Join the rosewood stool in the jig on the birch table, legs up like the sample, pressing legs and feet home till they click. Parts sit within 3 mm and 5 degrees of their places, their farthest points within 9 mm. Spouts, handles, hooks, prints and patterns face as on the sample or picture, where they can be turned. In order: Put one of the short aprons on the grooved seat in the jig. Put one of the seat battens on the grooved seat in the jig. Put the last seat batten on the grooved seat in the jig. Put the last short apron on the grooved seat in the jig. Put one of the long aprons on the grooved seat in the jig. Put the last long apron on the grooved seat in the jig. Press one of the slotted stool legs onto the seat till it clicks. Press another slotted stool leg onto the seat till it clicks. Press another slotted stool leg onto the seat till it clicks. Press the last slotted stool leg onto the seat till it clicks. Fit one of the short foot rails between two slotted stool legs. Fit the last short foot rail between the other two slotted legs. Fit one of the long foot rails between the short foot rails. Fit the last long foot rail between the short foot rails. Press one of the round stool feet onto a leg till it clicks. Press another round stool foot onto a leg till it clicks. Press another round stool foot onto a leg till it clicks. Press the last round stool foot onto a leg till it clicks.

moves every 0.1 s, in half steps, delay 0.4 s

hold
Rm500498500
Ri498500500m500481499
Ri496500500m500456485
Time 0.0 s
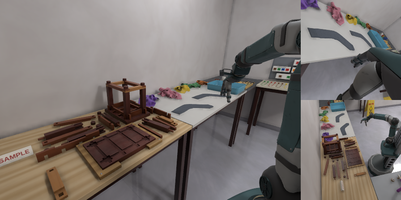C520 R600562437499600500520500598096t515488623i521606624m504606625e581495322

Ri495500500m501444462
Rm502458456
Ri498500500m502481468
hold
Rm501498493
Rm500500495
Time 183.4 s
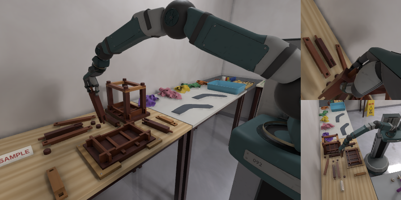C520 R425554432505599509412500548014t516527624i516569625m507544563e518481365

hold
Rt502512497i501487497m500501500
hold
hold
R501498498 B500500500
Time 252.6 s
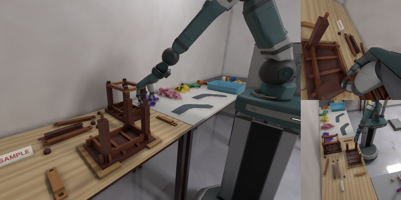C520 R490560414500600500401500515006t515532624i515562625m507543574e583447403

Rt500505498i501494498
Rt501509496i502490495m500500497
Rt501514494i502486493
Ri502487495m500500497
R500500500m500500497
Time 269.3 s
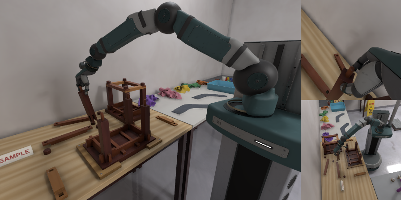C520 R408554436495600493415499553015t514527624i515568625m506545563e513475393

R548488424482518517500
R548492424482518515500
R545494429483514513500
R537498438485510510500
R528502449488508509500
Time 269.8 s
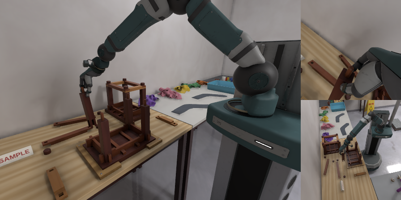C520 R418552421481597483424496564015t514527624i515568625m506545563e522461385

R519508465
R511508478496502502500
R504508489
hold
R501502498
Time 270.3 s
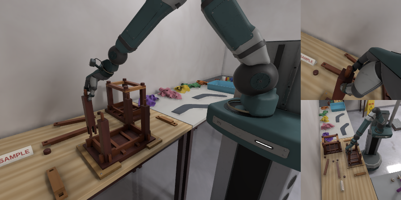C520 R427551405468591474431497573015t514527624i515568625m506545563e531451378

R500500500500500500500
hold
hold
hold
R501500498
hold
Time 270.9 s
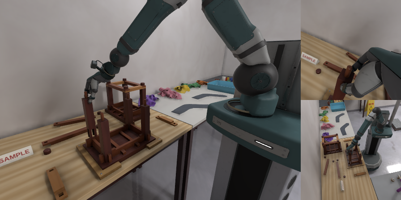C520 R428552403468591473432498573015t514527624i515568625m506545563e532451377

R499502497
R499502497
R499502497
R501502498
R501504498
R500506500
R500508500
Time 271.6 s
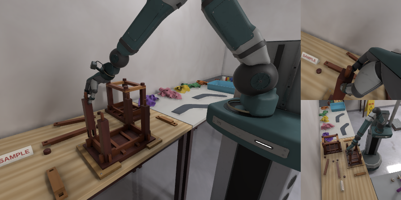C520 R428553402468591472431498573015t514527624i515568625m506545563e532451377

R500506500
R500506500
hold
hold
hold
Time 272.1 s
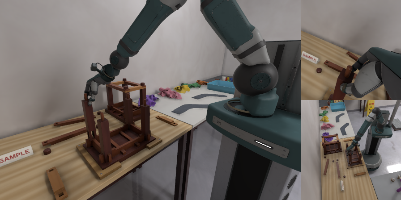C520 R428555402468590472431498573015t514527624i515568625m506545563e531452377

R503502499
R502508501
R502516501
R500524500
R500528500
R500526500
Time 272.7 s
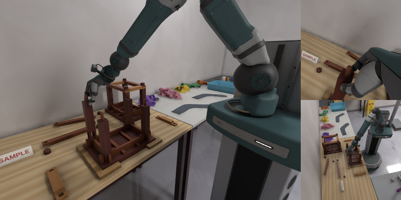C520 R428556402468590472431498573015t514527624i515568625m506545563e530452377

R500522500
R502518501
R500514500
R500512500
R500508500
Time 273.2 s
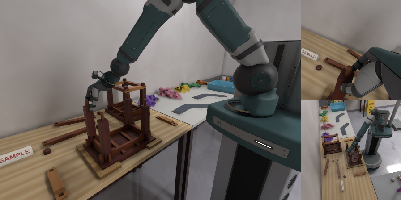C520 R428562402468591472431498573015t514527624i515568625m506545563e527455378

R500506500
hold
hold
hold
hold
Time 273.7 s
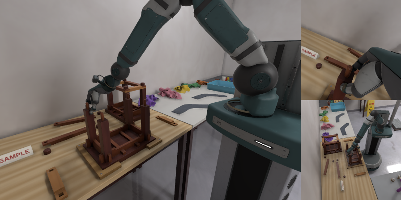C520 R428565402467590472432498573015t514527624i515568625m506545563e525456379

Rt500506499i501494499
Rt501500500i500499500
Rt500498500i500502500
Rt500496500i500504500
Rt500496500i500504500
hold
Rt500497500m500499505
Rm500498507
Rm500498507
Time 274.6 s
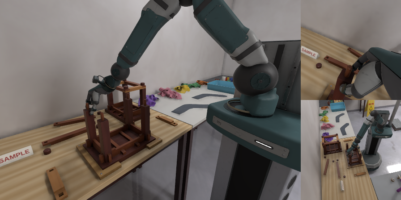C520 R428566402468590472431498573020t514523624i515572625m506545563e525456379

Rt501499500m500500506
R500498500m500500505
R500492500m500500502
R500486500504496498500i500501500m500500502
R498482499508490495500
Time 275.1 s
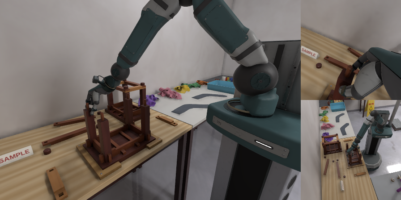C520 R428566402468590472431498573023t514520624i515574625m506543570e525456379

R497484498514482492500
R495488497517476487500
R493490496521472485500
R493492496521472485500
R494494494520470486500t500505500i500495500
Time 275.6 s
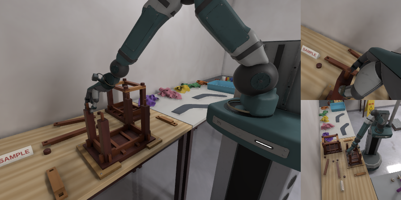C520 R428563402471592474428497570024t515520624i515575625m506543574e526455379

R494494494520470486500
R494494494520470486500i500495500
R493494496518470485500t500504500i500495500
R495494497516474489500t500503500i500495500
R497496498511482493500t500499500i500499500
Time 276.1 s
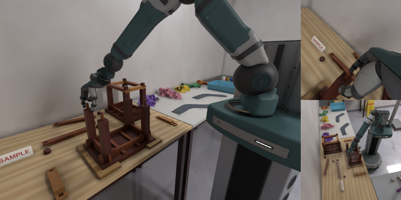C520 R427561402488598487413496549021t515522624i515573625m506543574e526455378

R499496497507490497500t500504499i501495499m500500499
Rt500502500i500498500m499500500
R500500500501498498500t500504499i500495499m500500499
Rt500507498i501492498m500500497
Rt499503500i500496500m500500501
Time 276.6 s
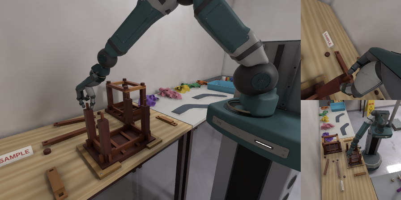C520 R426560401499600499404499528015t515526624i515567625m506543574e525456377

Ri500499501
Ri500500502
Rt500502501i500497501
Rt500503501i500495500
Rt500504501i500493500
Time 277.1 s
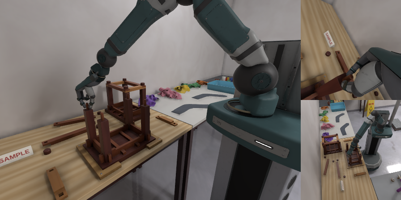C520 R426560401500600500404500527004t515532623i516560624m506543573e524456377

Rt500505500i501493500
Rt501505498i501494498m500500499
Rt501510496i502490495m500500497
Rt502515494i502488494
R500502500m500500497
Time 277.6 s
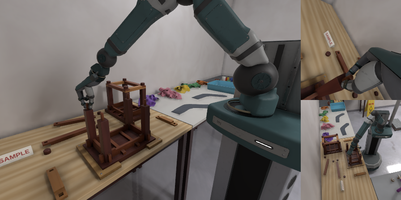C520 R426560401500600500404500527002t515533625i516557627m506543574e525456377

R500504500t501516495i502486495m500500497
R501508498t501515496m500500497
R503516499
R503524499i503484494m500500497
R504530498
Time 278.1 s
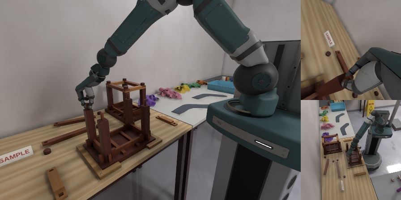C520 R426560401500600500404500527000t515535624i516556626m506543571e524456377

R504534498
R505538499m500500497
hold
hold
R503520499m500501498
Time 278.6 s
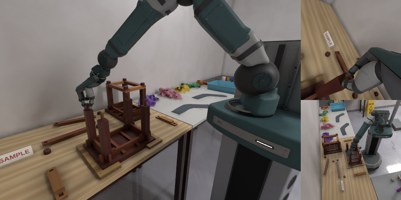C520 R426561401498600501404498527000t515535624i516556626m506544567e524457377

R500504500t501511497i502489496
R500502500499500497500t500503499i500496499m501500500
R500502500t500499500i500501500m500499501
Rt500497500i499503500
Rt500495500i500505500
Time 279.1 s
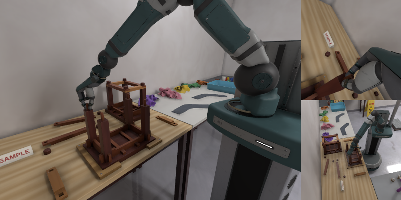C520 R427561401499600500404499527000t515535624i516556626m506544564e524457377

Rt500489500i499514499m500499503
Rt500491500i499515499m500500507
Rt501496500i499514499
Ri499504500
Rt500502500i500498501m500500504
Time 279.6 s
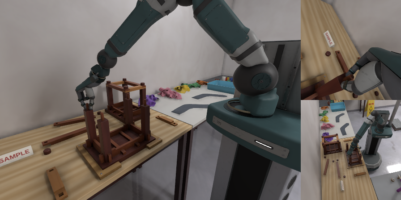C520 R426561401500600500404500527006t515530625i516558626m506544565e524457377

Ri500495501m500500503
Ri500496500
R500496500
R500478500
R500456500t500495500i500505500
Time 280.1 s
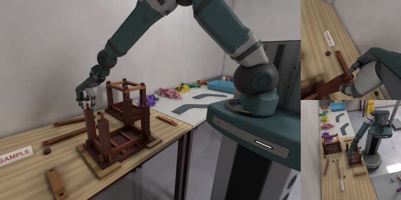C520 R426561401500600500404500527018t515525625i515571626m506543573e524457377

R500444500t500492500i500507500
R500448500t500493500
R500466500
hold
hold
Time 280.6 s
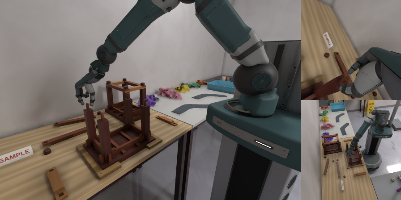C520 R426555401500600500404500527019t515523625i515571626m506543574e526455377

hold
hold
R498506492500496500500
R496516484503492499500
R491530469507486500500
R486542457511478502500
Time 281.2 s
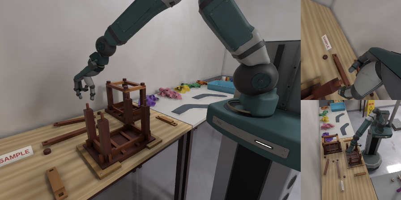C520 R426549401500600500404500527026t515518625i515575625m506543574e529453376

R484550449514472504500
R484556441517468503500
R485556440519466504500
R485554440519466504500
R484554441519468504500
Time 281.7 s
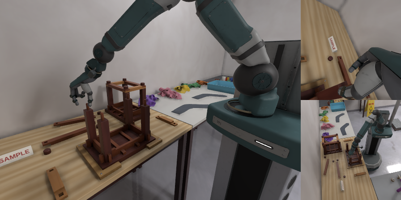C520 R424556395499600506401498515027t515518625i515575625m506543574e526455375

R485554444520468505500
R485552444519468507500
R486552442519468507500
R486554442519468507500
R486554442520468505500
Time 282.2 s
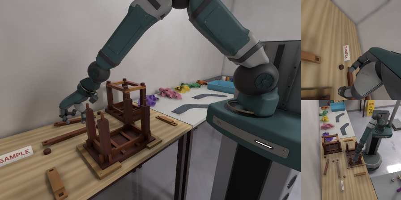C520 R420570381492597521401495485027t515518625i515575625m506543574e518460370

R486554442521468508500
R487556441521468508500
R486562438521468508500
R486564438519470507500
R486566445516474508500
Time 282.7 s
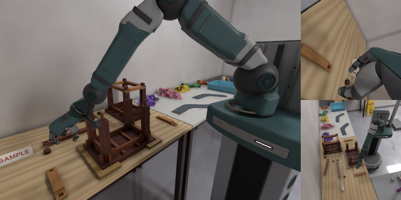C520 R416584367479591535410495457027t515518625i515575625m506543574e511469364

R488564453515478507500
R493550470509486505500
R498534485
R500516496
hold
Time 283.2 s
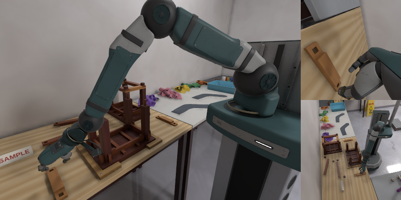C520 R411600353463583542424500434027t515518625i515575625m506543574e503481357

hold
hold
R500506500
R501514498
R501524498
R500530500
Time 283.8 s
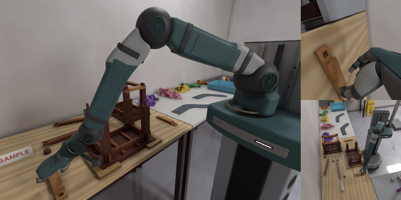C520 R410606350460581543427500431027t515518625i515575625m506543574e499488355

R502528501
R502518501
R500508500
hold
hold
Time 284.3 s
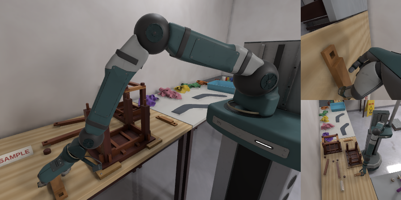C520 R411611350460581543427500431027t515518625i515575625m506543574e498491355

R500500500t500507500i500495500
hold
Rt500507500i500495500
Rt500504500i500495500
Rt500504499i500495499
Rt501509498i501491498m500500497
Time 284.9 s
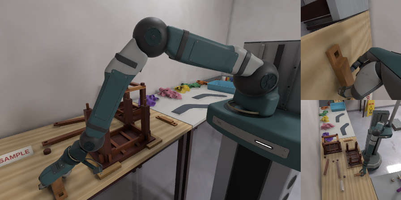C520 R411613350460581543427500431025t515519625i515575625m506543574e497493354

Rt501513497i501487497
Rt501513497m500500497
Rt501514497i502487497m500500497
Rm500500497
Rm500500497
Rt501513497m500500497
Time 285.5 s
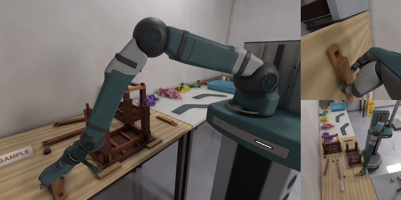C520 R411613350460581543427500431015t515526624i515568625m506544571e497493354

Rt501512497i501489497m500500497
R500498500t501510498i501490498m500500497
R500490500i501491498m500500497
R502480501t500510498m500501498
R502460508500502500500t500509498i501491498m500501498
R501444517t500508498i501492498
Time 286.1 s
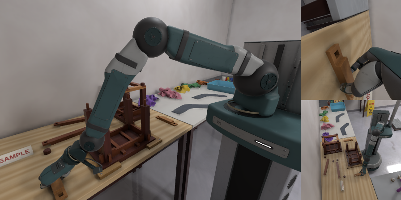C520 R411613350460581543427500431015t515526625i515568625m507544566e497493355

R501428533500506500500
R503424546500508500500t500507498
R503424553500510500500t501509498i501491498
R504426559500510500500t501513497i501488497
R505428561500510500500t501514497
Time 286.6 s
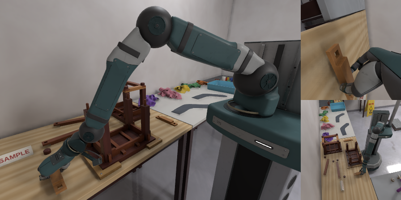C520 R411604353460581543426500432015t515526625i516568625m507545563e500487355

R503428565500510500500i502487497
R504430563501510498500i502487497
R504430563501512498500
R506428564500512500500t500512497i501488497
R506428564500512500500
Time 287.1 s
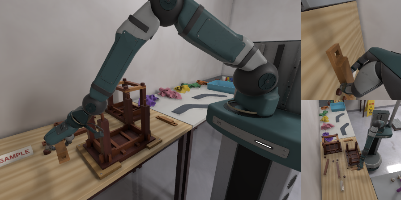C520 R412584367464581546421500439015t515526624i515568625m507545563e507473362

R503428565500510500500t500511497i501489497
R503430565500510500500i501490498
R504430563500510500500t501510498
R505430566500512500500t501511497i501489497
R505434569500512500500
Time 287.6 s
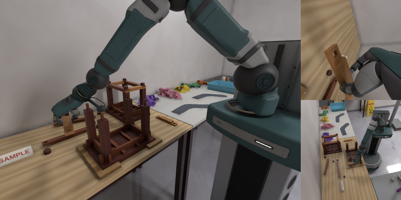C520 R414566383469581550415500447015t515527624i515568625m507545563e516462368

R504442575500512500500
R505454580500514500500t501513497i502488497
R506464587500514500500t501514497
R507478593500514500500i502487497
R508492596500514500500
